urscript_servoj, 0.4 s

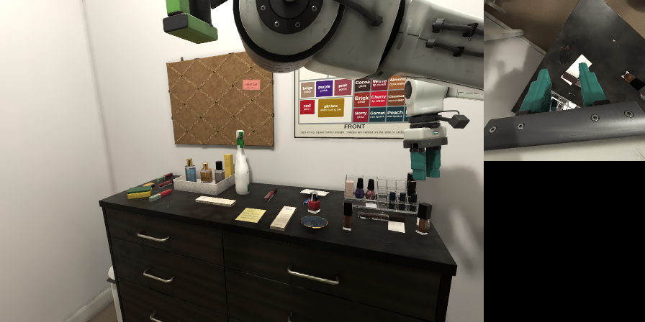R joints 70 75 -83 84 -111 102 146, 781 -252 166, -9 -10 -99, -71 70 0, 41. Torso joints 563. Base. Camera 16 -87 361, 88 43 -22, 43 -90 -5
servoj([1.2272, 1.3057, -1.4409, 1.4693, -1.9289, 1.7816, 2.5466])
rq_move(143)
set_torso([0.563])
set_base([0.000, 0.000, 0.0000])

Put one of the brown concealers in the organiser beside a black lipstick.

servoj([1.2227, 1.2431, -1.4650, 1.4342, -1.9938, 1.7498, 2.5216])
set_torso([0.564])
set_base([0.000, 0.000, 0.0005])
